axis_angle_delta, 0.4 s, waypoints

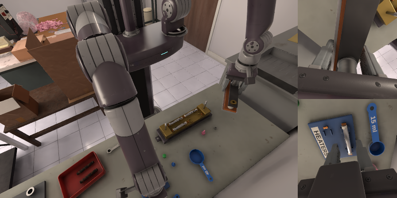R 557 -234 869, -1 0 -100, 100 -1 -1, 36. L 415 267 966, -1 0 -100, -80 -60 0, 56. Base. Camera 632 -238 1436, -60 25 -76, 48 87 -9

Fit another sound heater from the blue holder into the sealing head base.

right position: -0.1 0.0 -2.4; gripper: 2.3
left position: 0.0 0.0 0.4; gripper: 4.5
base: 0.0 0.0 0.0
